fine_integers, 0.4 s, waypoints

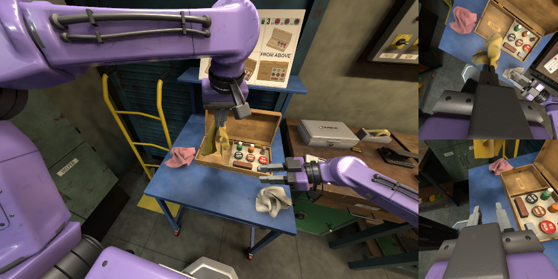R 440 -89 986, 3 87 -48, 100 -3 0, 35. L 447 82 1176, 24 9 -97, 35 -94 0, 2. Base. Camera 130 23 1411, 69 20 -69, 27 -96 0
44013,-8884,98626,-16032,-15501,-9464,3460,44711,8175,117566,-30169,-5479,-3994,214,0,0,0

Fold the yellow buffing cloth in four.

44772,-6298,99706,-15834,-15067,-10007,3460,45169,8429,117297,-28924,-9193,-3794,403,6,0,1
